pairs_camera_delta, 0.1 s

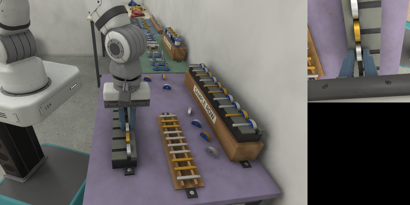R -74 59 529, -7 82 57, -98 4 -17, 16. Camera 404, 7 -82 -57

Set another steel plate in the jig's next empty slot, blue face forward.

position x=+7 y=-19 z=+2 rotation rx=-0.1 ry=+1.6 rz=+1.1 grip=+9
